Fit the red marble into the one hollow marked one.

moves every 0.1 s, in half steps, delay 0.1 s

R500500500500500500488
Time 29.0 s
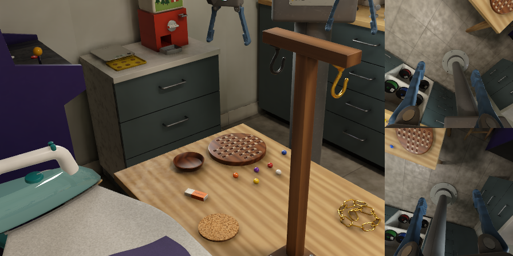C528 R520618623500600500411500545124e465570683 L616608601500600500410500544124e699550595

R502504487498498501500
R507510468497496502476
R511520443494494501500
R518526421492490502480
R521534403489488501500
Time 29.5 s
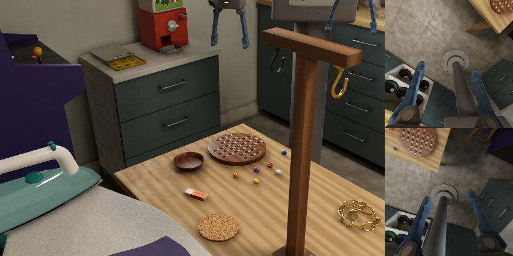C528 R521620618500600498410500543095e466570680 L616608601500600500410500544124e699550595

R526538387488486502487
R527544377486484503500
R529546371484484504487
R529548369483484503500
R528550367483484503487e550536426
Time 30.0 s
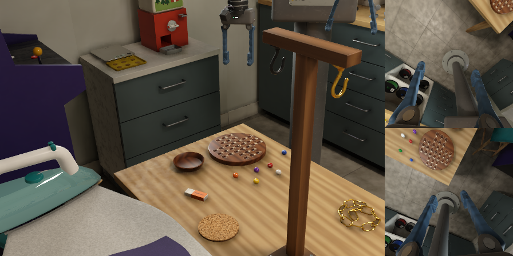C528 R527628594498600490406502533063e473573665 L616608601500600500410500544124e699550595

R527552368483484503500e554540428
R528554370481482504488e556536432
R528554370481482504500e558528435
R529556371481482504487e563516437
R529558371482484505500e566516438
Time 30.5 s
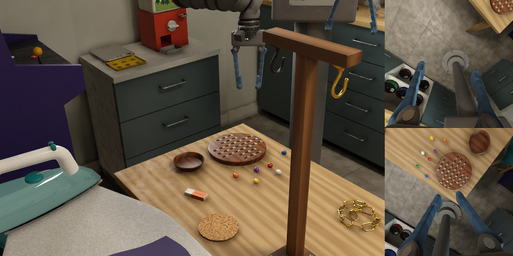C528 R533639568498598480402503521034e484579650 L616608601500600500410500544124e699550595

R527560372482484505500
R528564374481484504500
R527570377483484503500
R526576384483484503500e584542450
R523580390483484503500e586540454
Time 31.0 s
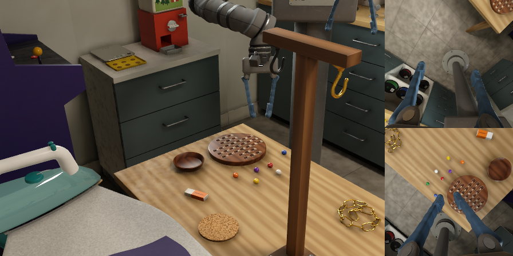C528 R539652542499595470401502510027e500585638 L616608601500600500410500544124e699550595

R520580406484486504500
R515578425484486504500e573536470
R512572447486488503500e554526481
R506560467e534518490
R504544482491494500500e518514495
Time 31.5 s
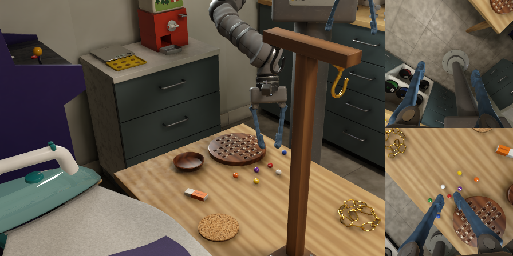C528 R542668526500592462400500500027e517592630 L616608601500600500410500544124e699550595

R500524491
hold
R499502498
R500500500500500500500
hold
R500504500
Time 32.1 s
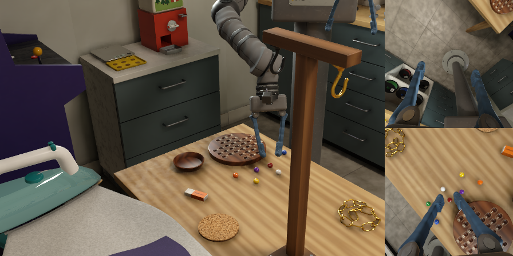C528 R543672524501591459400500498027e519594629 L616608601500600500410500544124e699550595

R502518499
R502534499
R502542499e519514496
R500540500e519510496
R500532500e514504497
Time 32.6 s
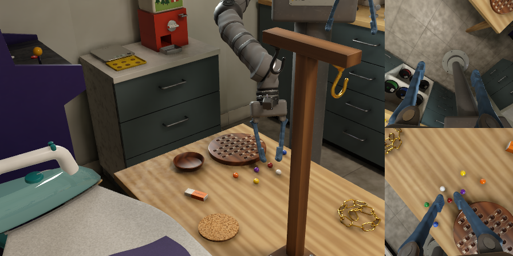C528 R543677524501591459400500498027e521596629 L616608601500600500410500544124e699550595

R500522500
R500514500
hold
hold
R500500500500500500473
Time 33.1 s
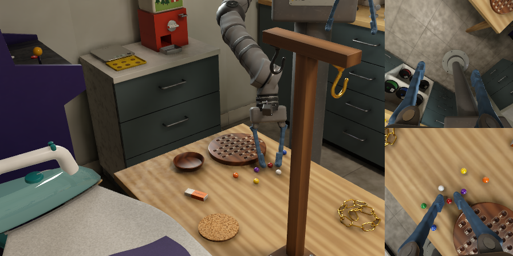C528 R543681524501591459400500498027e523597628 L616608601500600500410500544124e699550595

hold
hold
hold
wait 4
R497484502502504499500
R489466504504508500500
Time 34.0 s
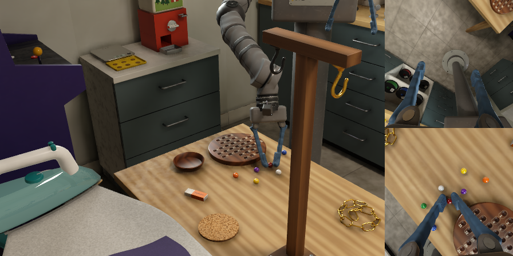C528 R543681524501591459400500498013e523597628 L616608601500600500410500544124e699550595

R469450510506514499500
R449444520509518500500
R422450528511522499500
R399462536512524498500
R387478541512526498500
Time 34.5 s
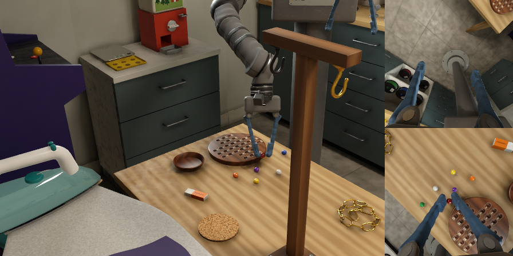C528 R536672527498593463400500507015e517590629 L616608601500600500410500544124e699550595

R387492541512526498500
R401504535511524499500
R416516531509520500500
R441522522507514501500
R463526516504510500500
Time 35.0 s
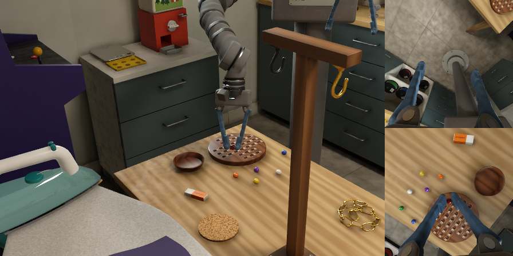C528 R514670534493595471403501524013e508587633 L616608601500600500410500544124e699550595

R479518507503506501500
R490510503
hold
hold
R500508500
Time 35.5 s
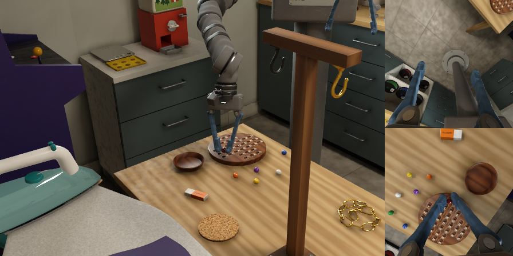C528 R509674536492596473404500529013e507589634 L616608601500600500410500544124e699550595

R500514500
R500520500
R500520500
R500516500
R500512500
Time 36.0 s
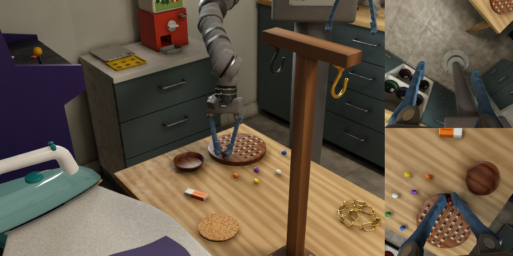C528 R509677536492596473404500529013e508590633 L616608601500600500410500544124e699550595

hold
hold
hold
R500500500500500500510
R500500500500500500507
hold
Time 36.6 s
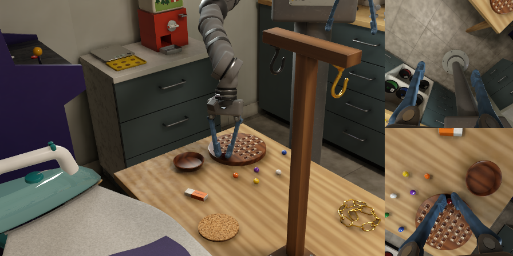C528 R509678536492596473404500529014e509591633 L616608601500600500410500544124e699550595

hold
R500498500500500500514
R500486500
R501468502500500500533
R501446506
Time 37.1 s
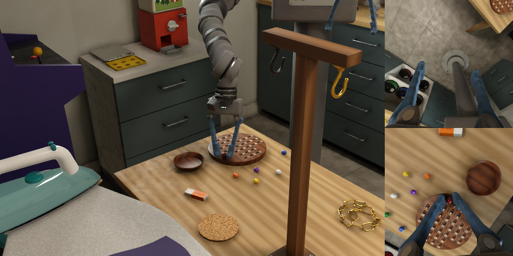C528 R509677536492596473404500529021e509591633 L616608601500600500410500544124e699550595

R502428512500500500540
R505412525502500499534
R508402539502500499500
R513406555
R515416563
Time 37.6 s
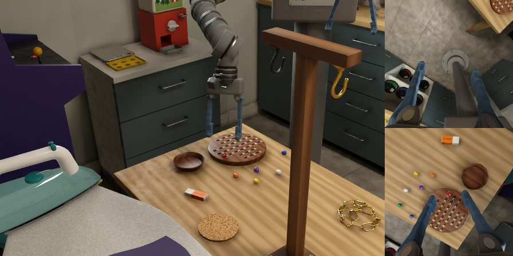C528 R510661540492596473404500529070e501581637 L616608601500600500410500544124e699550595

R516436565
R515452558
R509472541
hold
hold
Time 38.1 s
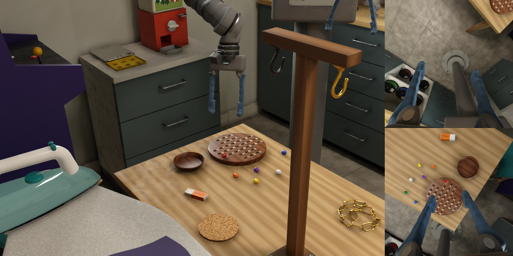C528 R513649551492596473404500529070e490571645 L616608601500600500410500544124e699550595

hold
hold
hold
hold
hold
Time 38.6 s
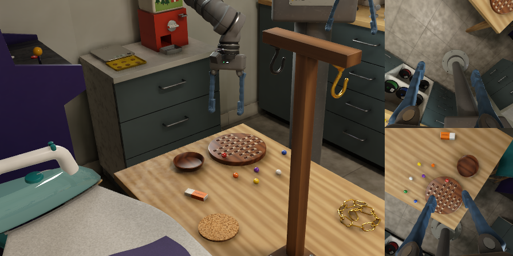C528 R513649552492596474404500529070e489570646 L616608601500600500410500544124e699550595

hold
hold
hold
hold
hold
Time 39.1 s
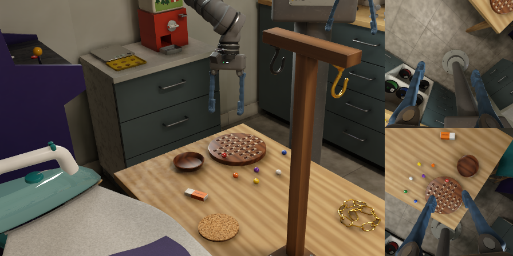C528 R513649552492596474404500529070e489570646 L616608601500600500410500544124e699550595

done
